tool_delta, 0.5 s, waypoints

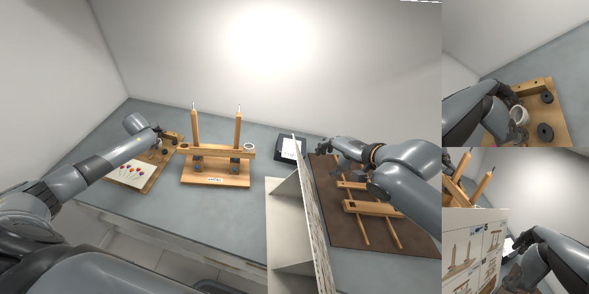R 330 469 348, -5 99 16, -21 -17 96, 56, tips 17 10 123, 27 82 124, 6 83 124, -16 83 121. L -296 637 592, 0 100 0, 15 0 -99, 55, tips 17 -11 124, 27 -83 125, 6 -83 124, -13 -40 67. Base. Head 17 49. Camera 685, 0 75 66, 100 0 0

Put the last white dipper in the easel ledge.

R500500500500500500499t500500500i500500500m500501500r500500500 L501500504500500500501t500501500i500500500m500500500r500500500 B500500500 E500500
